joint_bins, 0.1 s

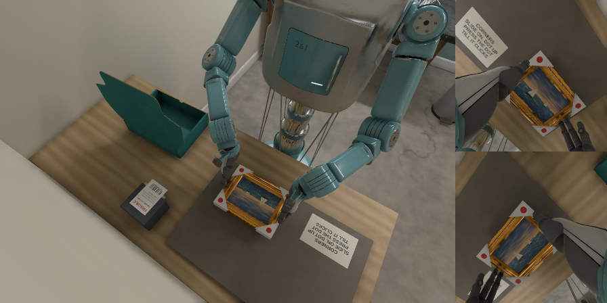R joints 56 8 -57 61 59 -75 130, 540 17 142, 6 85 -53, 4 -53 -85, 34, tips 55 104 74, 27 147 92, 4 157 97. L joints 41 12 -26 72 43 -91 115, 539 98 143, 9 -84 -53, -3 -53 84, 31, tips 55 -104 74, 26 -145 95, 4 -155 100. Torso joints 468. Base. Camera 859 167 922, -43 -30 -85, -55 83 -1

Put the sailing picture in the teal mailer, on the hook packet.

128 127 128 128 128 128 129 53 128 128 128 128 128 128 128 127 129 129 128 126 128 129 129 129 48 128 128 128 128 128 128 129 129 128 128 128 128 128
